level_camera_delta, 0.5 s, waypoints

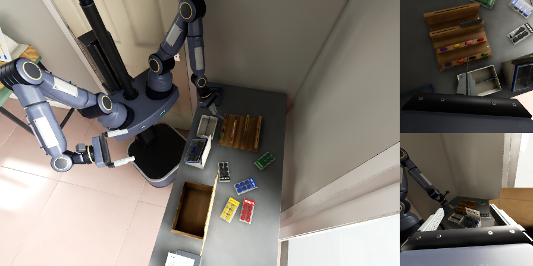R -308 738 375, 92 16 35, 34 12 -93, 110. L 45 1007 713, 36 90 -25, -57 0 -82, 1. Base. Camera 1131, -3 87 50, 100 4 0

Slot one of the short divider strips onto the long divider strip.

R500500500500500500500 L448549492501462501499 B500500500
